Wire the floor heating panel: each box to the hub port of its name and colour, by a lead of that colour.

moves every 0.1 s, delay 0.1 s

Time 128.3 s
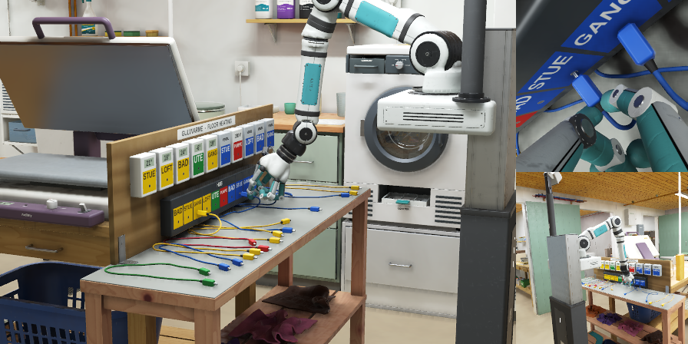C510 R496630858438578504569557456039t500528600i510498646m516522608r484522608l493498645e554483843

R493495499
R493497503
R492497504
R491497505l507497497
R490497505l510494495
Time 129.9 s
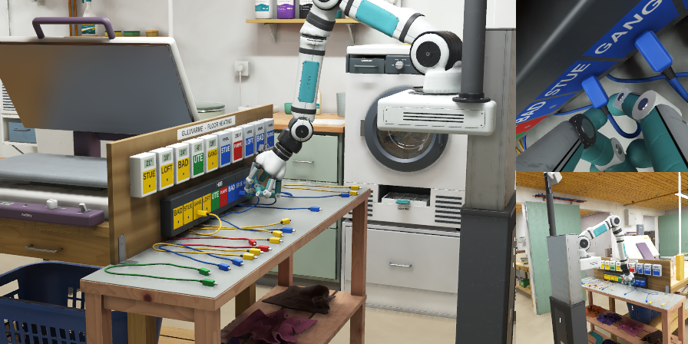C510 R493629858439579504570556456039t500528600i511503646m516522608r484522608l496501644e553481841

R502500500
hold
hold
Ri504498500l491497502
Ri508497501l492498501
Ri508497500l492498501
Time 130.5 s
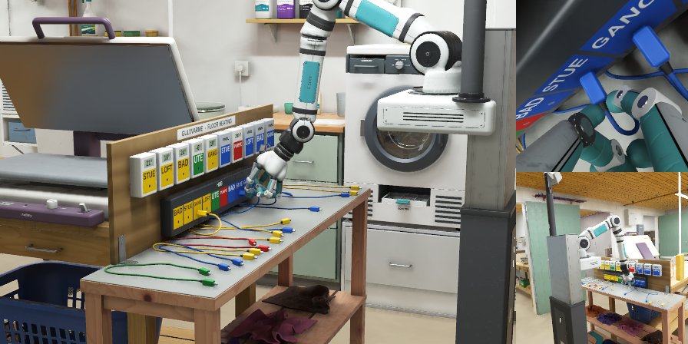C510 R494629858438579504570557456039t500528601i513500647m516522608r484522608l494498644e553481842

Ri508498500l492498500
Ri504497500l490497502
R501501500i501497500
Ri499497500l495498502
hold
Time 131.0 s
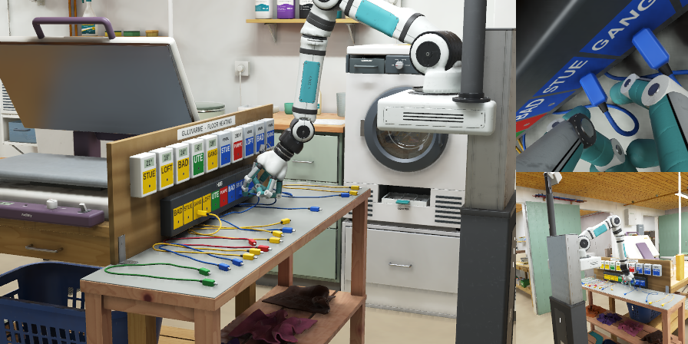C510 R494629858438578504570557456039t500528600i521496647m516522608r484522608l481494646e553481842

Ri499499500
Ri499499500
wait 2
R507495497500499500500
R514490495500496500500
R516488495501491499500
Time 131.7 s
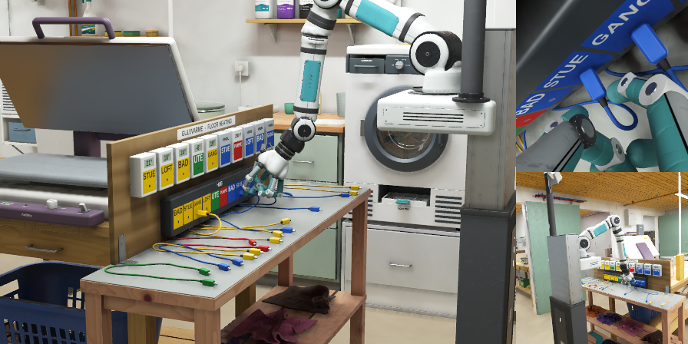C510 R496627857438579503570557457039t500528600i519494647m516522608r484522608l481494646e554481842

R516491495501485499500
R516492495501482499500
R517492494501481498500
R517492493501481498500
R517493492501481499500
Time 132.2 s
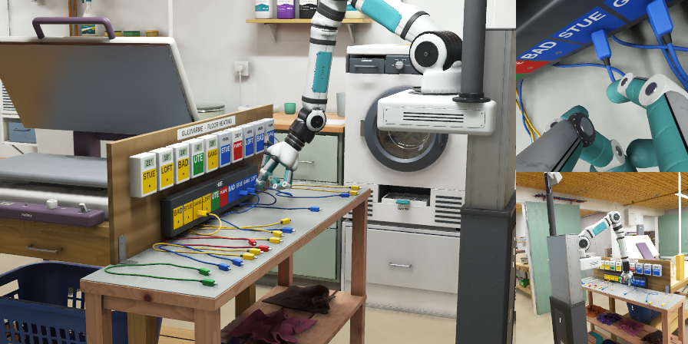C510 R504622853442580487581556480039t500528600i519494647m516522608r484522608l481494646e560474844

R516494490501481499500
R515495489502481499500
R514496488502481499500
R514496487501481499500
R513497486501481499500
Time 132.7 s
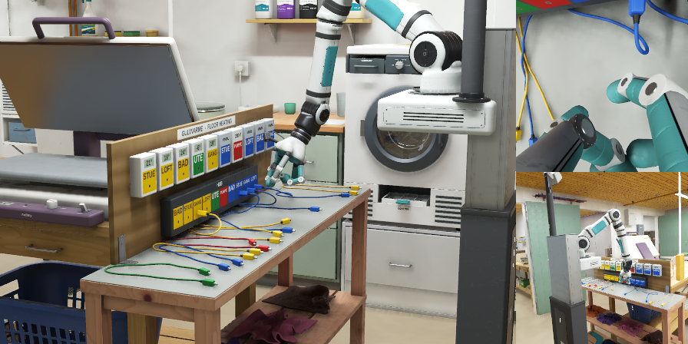C510 R512619847451582471583554511039t500528600i519494647m516522608r484522608l481494646e565471846

R512497484502481499500
R511498482502481500500
R510498481502481500500
R509499481502481500500
R508499480502481500500
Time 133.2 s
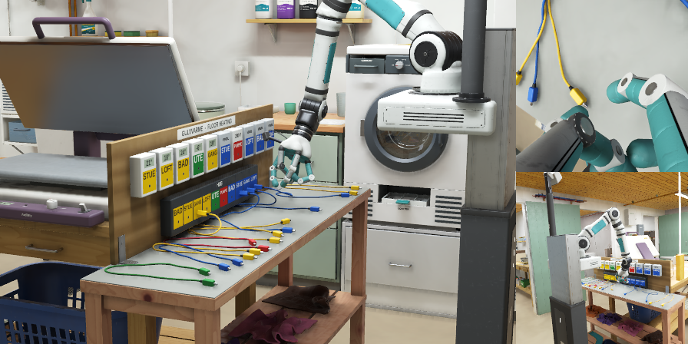C510 R518617838464584459574553541039t500528601i519494647m516522608r484522608l481494646e565469844

R507500479502481500500
R506500477502481500500
R505500476501481500500
R503501475501481500500
R502501475502481501500
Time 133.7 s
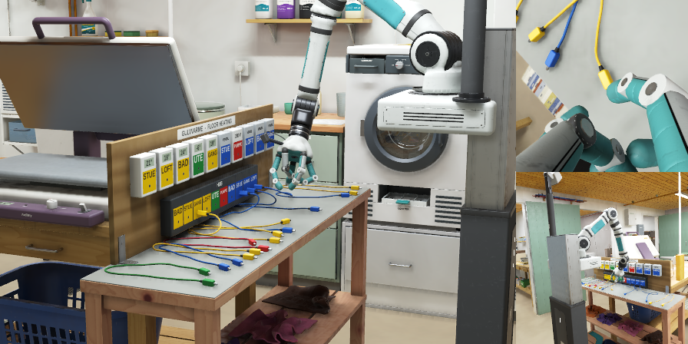C510 R521617826479585452555551566039t500528600i519494647m516522608r484522608l481494646e562468838

R501502475502481501500
R500502474502481501500
R499503474501481501500
R498503474501481501500
R497503474501482501500
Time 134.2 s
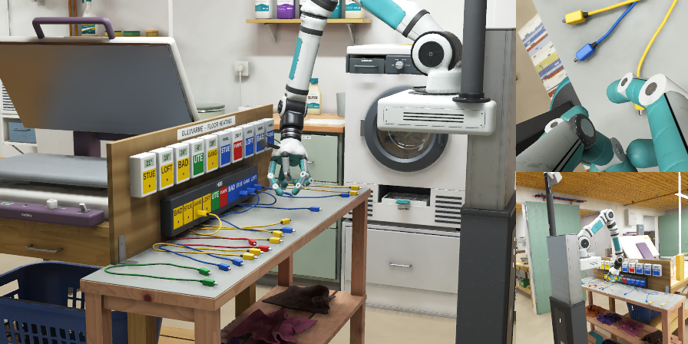C510 R521618812496587450527549583039t500528601i519494647m516522608r484522608l481494646e556468829

R496504473501482502500
R495504473501481502500
R494505475501481502500
R494505476501481502500
R493506477501481502500
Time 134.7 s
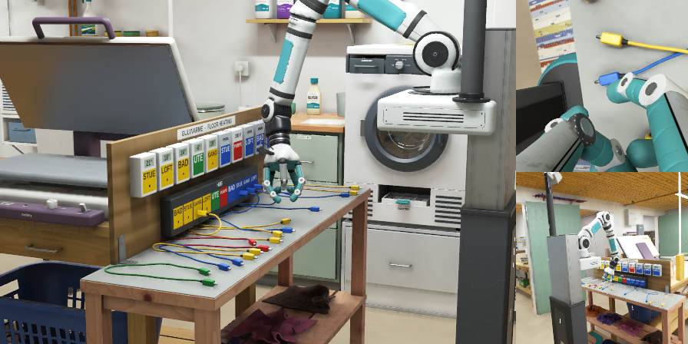C510 R518620798510588454495547588039t500528600i519494647m516522608r484522608l481494646e550470818

R492506478501482502500
R492507479501482502500
R492508481500481502500
R491509483500481503500
R491510486500481503500
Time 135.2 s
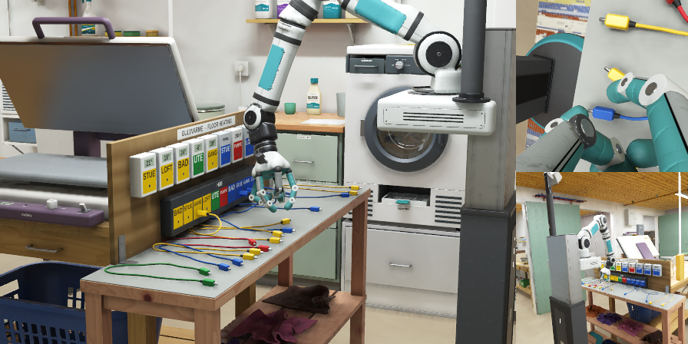C510 R514623787522589461464545582039t500528601i519494647m516522608r484522608l481494646e544475807

R491510489500481502500
R492511491500482502500
R493511495500483502500
R494510498500484502500
R497506500500490502500
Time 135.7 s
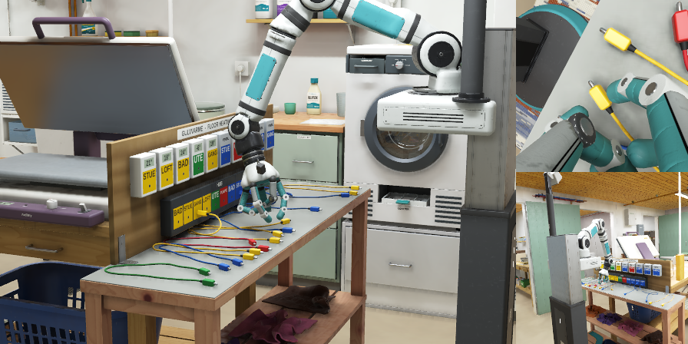C510 R509629782531590470437543565039t500528600i519494647m516522608r484522608l481494646e540483800

R499502500
hold
hold
R505506504499501500500
R508512507499502500500
R508516506
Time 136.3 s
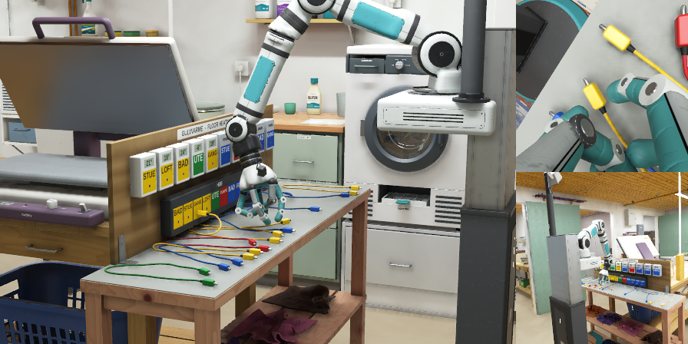C510 R509631782531591471433542561039t500528600i519494647m516522608r484522608l481494646e539485799

R504517504500501500500
R502516502
R502513501
hold
R501502501
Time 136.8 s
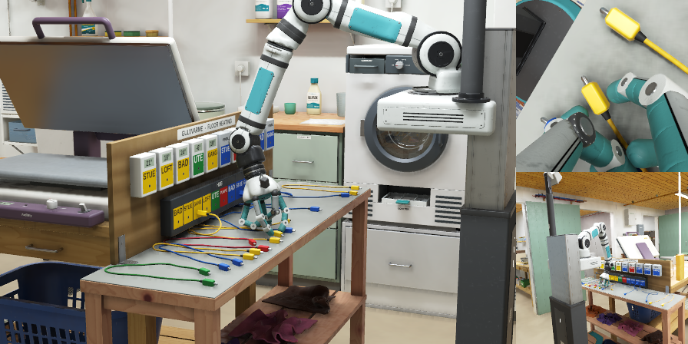C510 R511639784531590471434543562039t500528600i519494647m516522608r484522608l481494646e536491801

hold
hold
Ri502500500l508503500
Rl516505491
R501501500i490504498l508503496
Ri484505492l508503499
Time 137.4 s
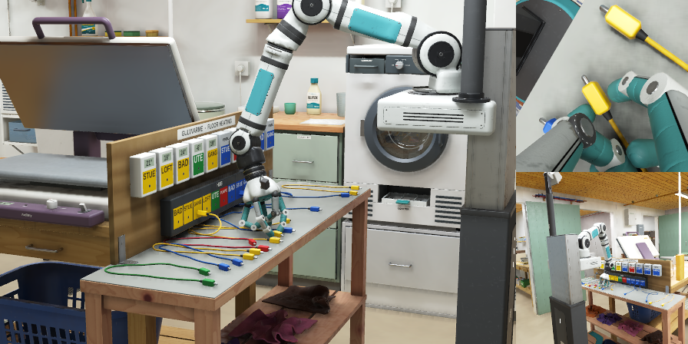C510 R511639784531590471434543562039t500528600i520493647m516522608r484522608l491496643e536491801

Ri492503500l514505490
Ri484505490
Ri484505490
Ri483506489l512499491
Ri484505491l513497492
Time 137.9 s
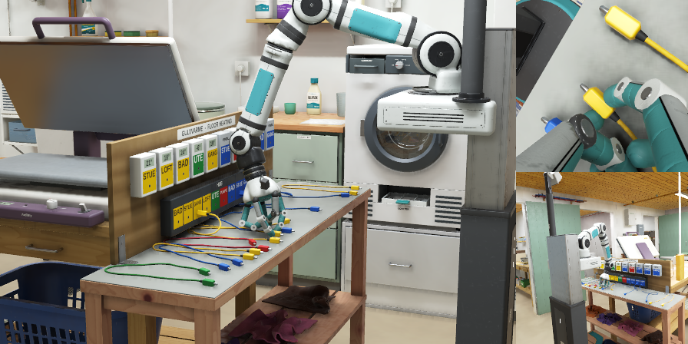C510 R511639784531590470434543562039t500528601i515495646m516522608r484522608l491502642e536491801

Ri485505491
hold
Ri485506491l513496492
Ri489505493l509497495
Ri507498500l492498500
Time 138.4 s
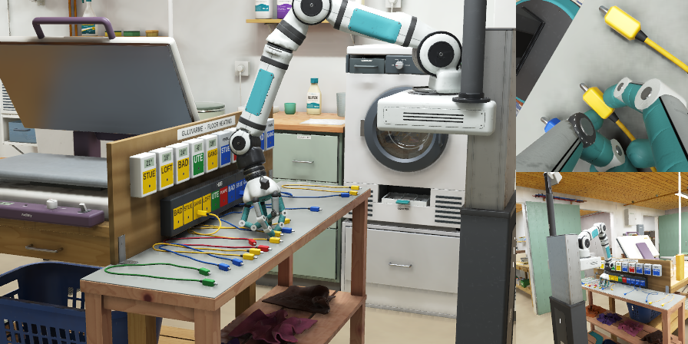C510 R511639784531590470434543562039t500528600i515496646m516522608r484522608l491501642e536491801

Ri508497500
Ri508497500l492499500
Ri504498501l491497501
Ri499500501l494495503
Ri497501501l498495504
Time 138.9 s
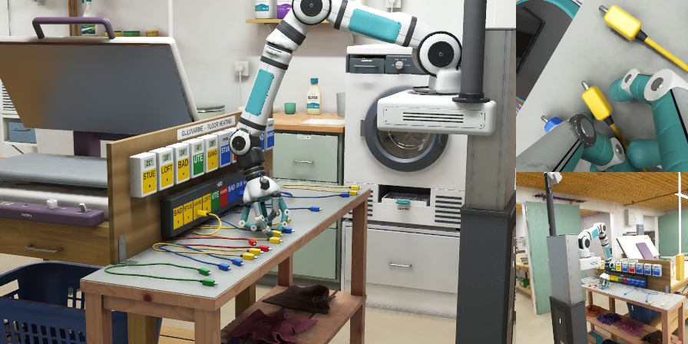C510 R511639784531590471434543562039t500528600i522493646m516522608r484522608l480499642e536491801

Rl502497503
Ri497501500l502498502
Ri496501500
Ri496502500
hold
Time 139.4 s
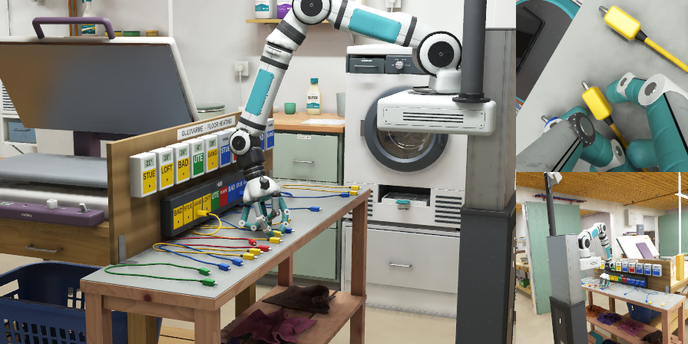C510 R511639784531590470434543562039t500528600i518493647m516522608r484522608l480494646e536491801

Ri499502500
Ri501502499
R500501501500498500500i503502499
R499501503501496500500i505501499
R498500503501496500500i506500499
Ri506499500
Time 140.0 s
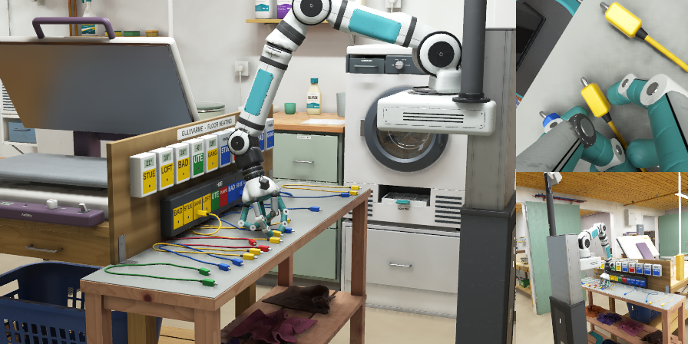C510 R510639785532591472432542560039t500528600i520495646m516522608r484522608l480494646e536492801

Ri501499501
Ri498499501
Ri498499501l502501501
Ri492501500l511503497
Ri485504493l516505491
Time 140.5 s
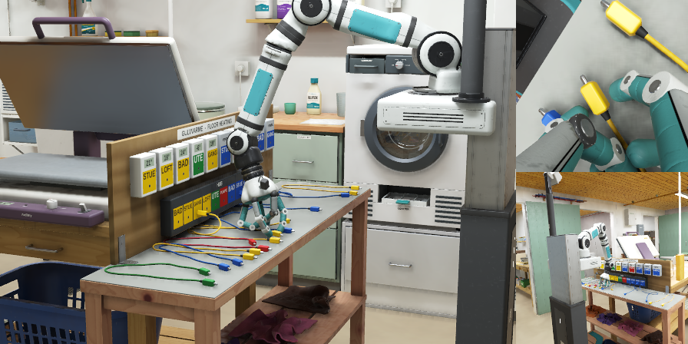C510 R510639785532591473432542559039t500528601i521494647m516522608r484522608l481494647e536492801

Ri484505491l516505490
Ri484505490l515505489
Ri484504490l516503489
Ri484502490l516501489
Rl515500490
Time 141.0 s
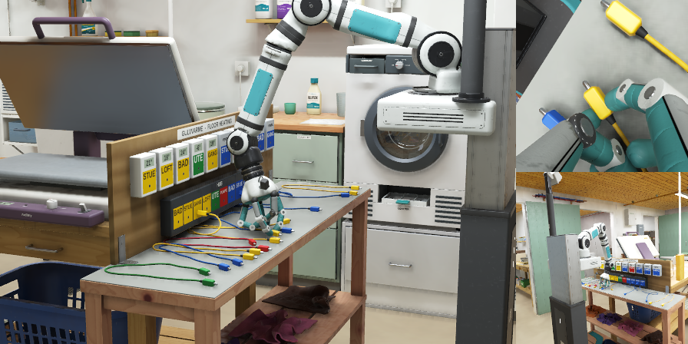C510 R510639785532591473432542559039t500528600i515498644m516522608r484522608l490500641e536492801

hold
hold
R501493502500497500500
R500486504500494500500
R501482508500490501500
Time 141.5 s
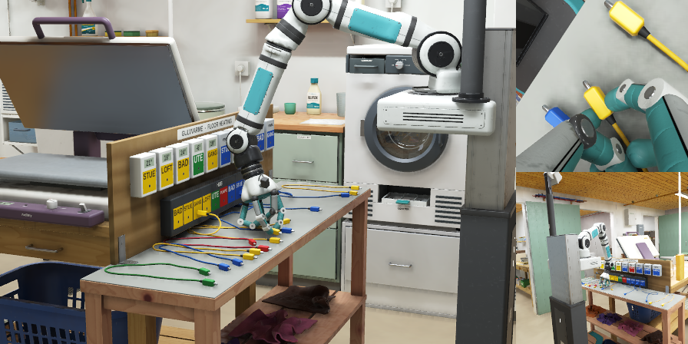C510 R510637785533591474430542557039t500528601i515498644m516522608r484522608l490500641e536491801

R503483513500486500500
R506486518500483500500
R508490520500483500500
R511495521500483500500
R512501521500482500500
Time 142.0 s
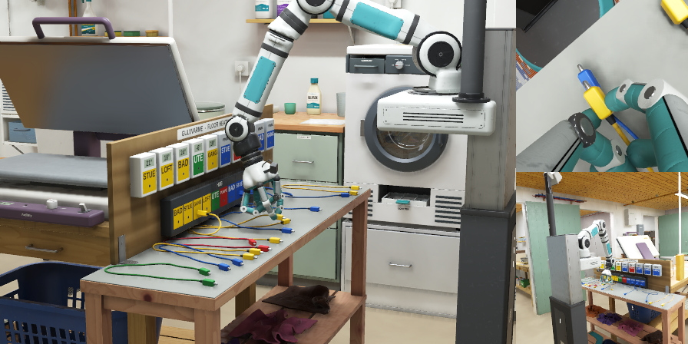C510 R512629794538591483417542536039t500528600i515498644m516522608r484522608l490500641e539485802

R513507520500482499500
R513512518500483500500
R512516513500484500500
R509517508501486500500
R506515504501491500500
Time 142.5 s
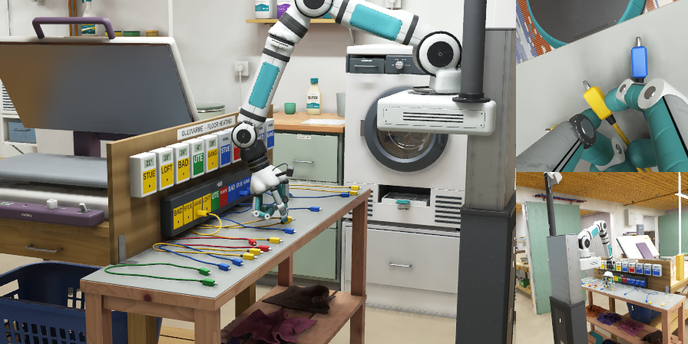C510 R518635803542590495410543509039t500528600i515498644m516522608r484522608l490500641e538487803

R504512501
R503507500
hold
hold
hold
Ri502498498l497498499
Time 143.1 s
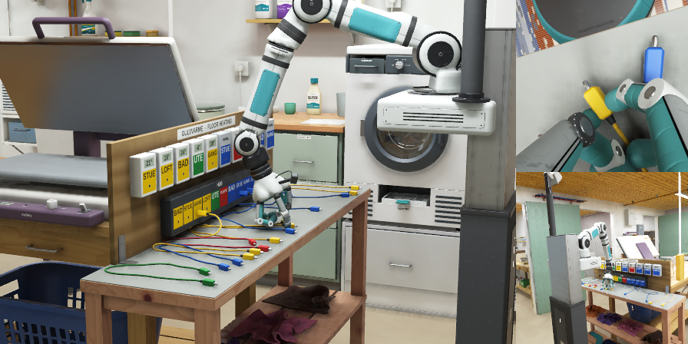C510 R520639803542591498410542504039t500528600i515498644m516522608r484522608l490500641e536490802

Ri508497500l492497500
Ri508498499
Ri508498499l492498500
Ri503498502l492496503
Ri498499503l496497504
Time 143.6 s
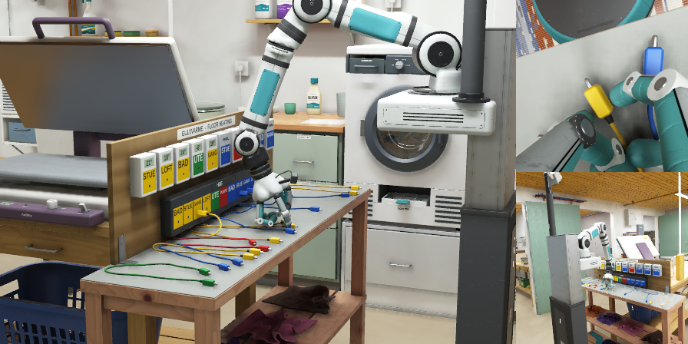C510 R520639803542591498410542504039t500528600i522495642m516522608r484522608l483497641e536490802

Ri494500502l502498503
Ri496500502l503499502
Rl502500502
hold
Rl500500501
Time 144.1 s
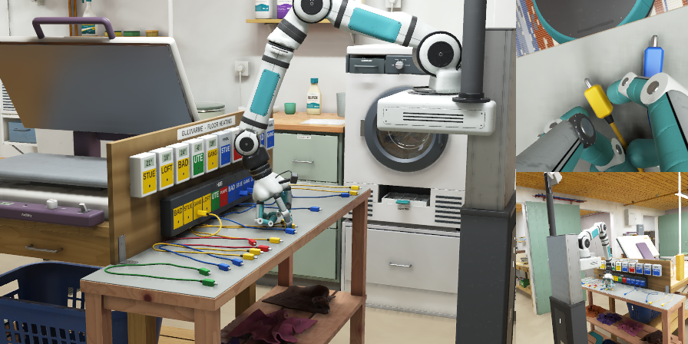C510 R520639803542591498410542504039t500528601i519494646m516522608r484522608l480494646e536490802

hold
R501500500
R499493495500501500500
R497485488500502499500
R494479481499504498500
R492477476499505498500
R490475468500507498500
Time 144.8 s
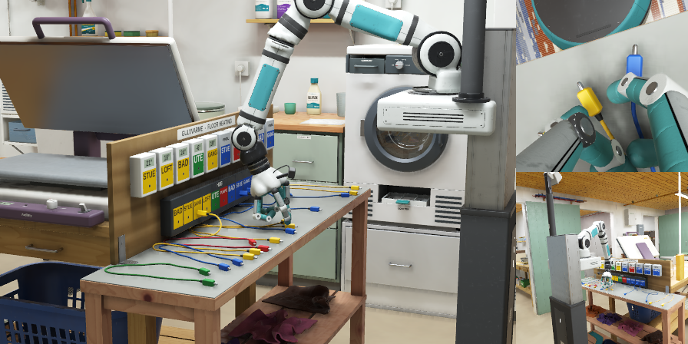C510 R518633798544590497410544507039t500528600i519494646m516522608r484522608l480494647e538487800

R488475462500508498500
R487480458499508497500
R486486457498508497500
R487496459498508497500
R489504464499509497500
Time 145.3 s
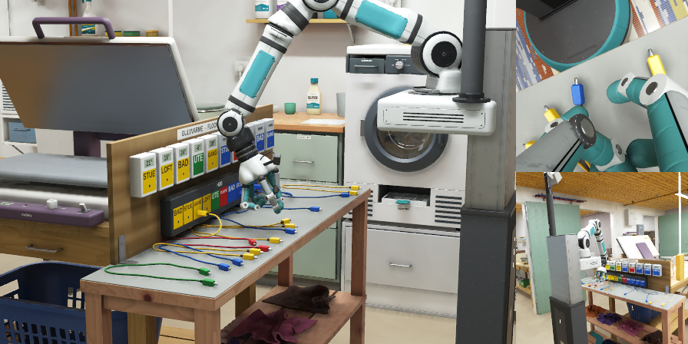C510 R511621778547588490414548519039t500528600i519494646m516522608r484522608l480494647e540483790

R492513474499508497500
R495519483498507497500
R498521491498506498500
R500517496499504499500
R501510500500502500500
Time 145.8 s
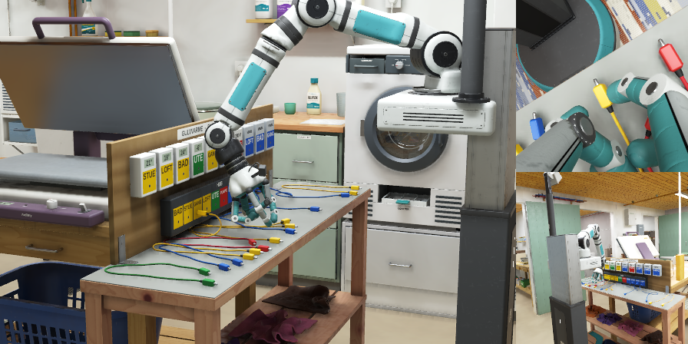C510 R507628765550585482420553529039t500528600i519494646m516522608r484522608l480494647e536494785

hold
hold
hold
R503505504
R505511508
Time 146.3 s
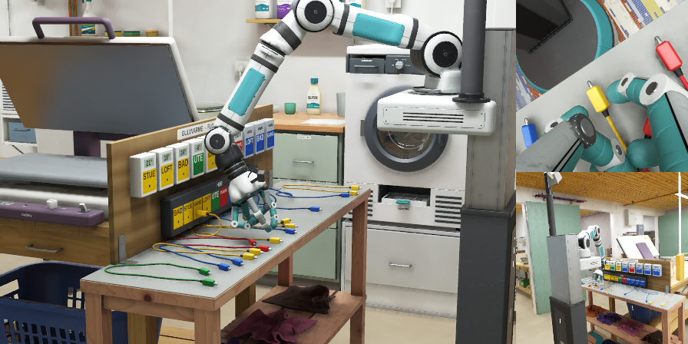C510 R507631764550585481421553530039t500528600i519494646m516522608r484522608l480494647e535496785

R505516508500501501500
R503516504
R502515502
R501511501
R501506500
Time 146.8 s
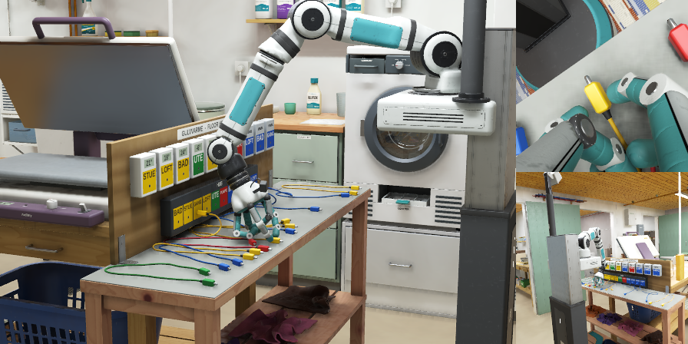C510 R508638767549585481421553531039t500528601i519494646m516522608r484522608l480494647e534500787

R502503500
hold
hold
Ri492502500l508502500
Ri484505492l516505491
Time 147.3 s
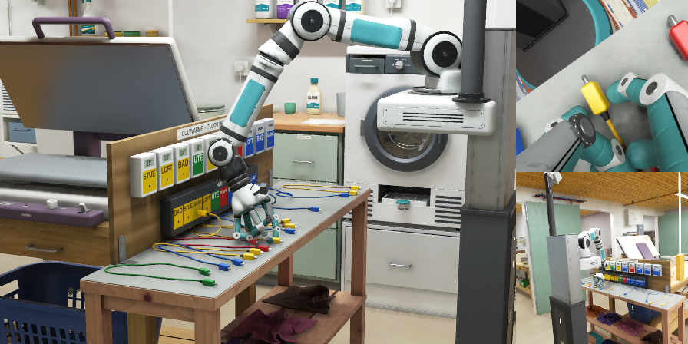C510 R508639767548585481421552531039t500528600i519494646m516522607r484522608l481494647e534501787

Ri484505490l516505491
Ri484505490l516505490
Ri484503489l516503489
Ri483500489l516501489
hold
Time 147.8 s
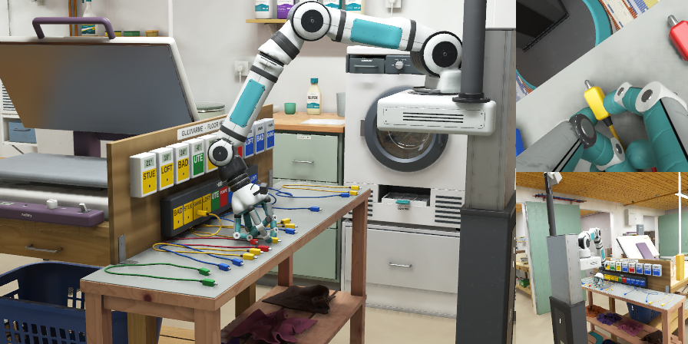C510 R508639767549585481421552531039t500528601i512499643m516522607r484522608l488499644e534501787

hold
Ri484500490
Rl517501490
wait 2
R494498503500497501500
R487495505501494502500
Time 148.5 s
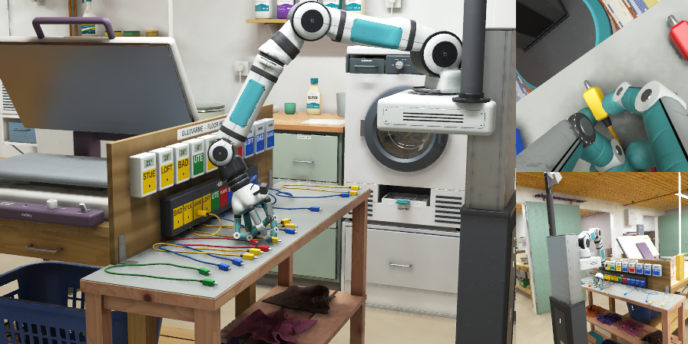C510 R508639767549585481420552531039t500528601i511498643m516522607r484522608l487498643e534501787

R482492507501489504500
R481489507501484505500
R481486507501482505500
R481485506501481504500
R481485507501481503500
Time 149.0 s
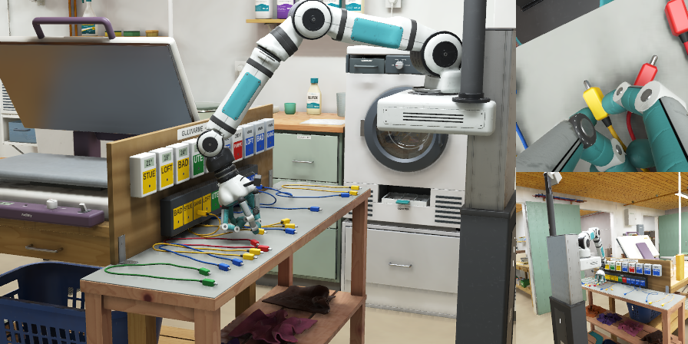C510 R498633771545589494412546510039t500528600i511498643m516522608r484522608l487498643e534500785

R481484507500481503500
R482483506500481503500
R484483505500481502500
R485483504500481502500
R486484504500481502500
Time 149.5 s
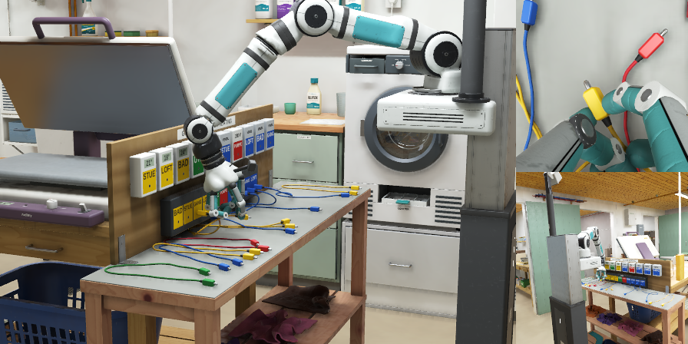C510 R487625774541591509412542478039t500528601i511498643m516522608r484522608l487498643e535498782

R488485504500481501500
R489487503500481500500
R490488502500481500500
R491489501500481501500
R494492501501481501500
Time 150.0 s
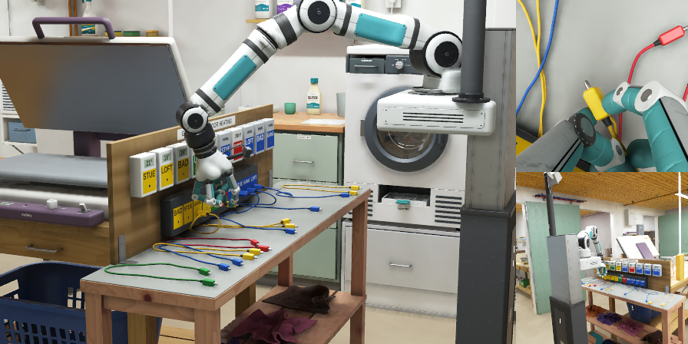C510 R480617776534591522424540449039t500528600i511498643m516522608r484522608l487498643e536496780

R496495501501481500500
R497498499501481499500
R498499499501481500500
R500500498501481500500
R501500498501481500500
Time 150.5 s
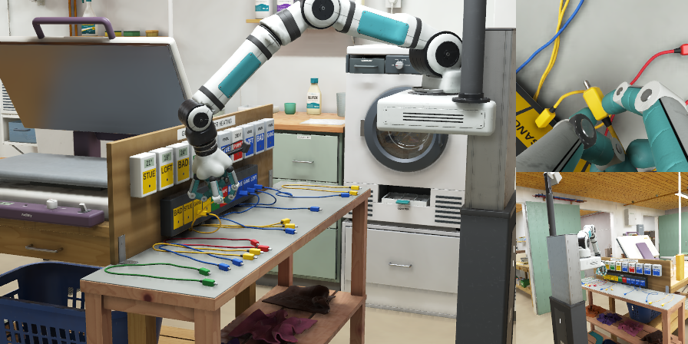C510 R477615776524591534447542426039t500528601i511498643m516522608r484522608l487498643e538494776

R502500498501481499500
R503500498501481499500
R502501497502481500500
R502502498502481500500
R503503498502481500500
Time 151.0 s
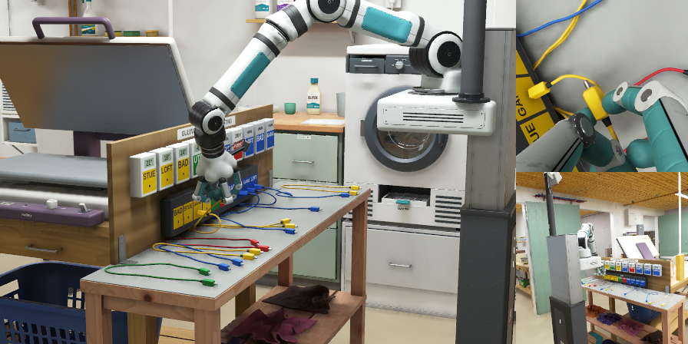C510 R477615775511590543476544413039t500528600i511498643m516522608r484522608l487498644e541490772

R503503498502481500500
R502504499502481500500
R502505499502481500500
R501507500503481501500
R500507500503481501500
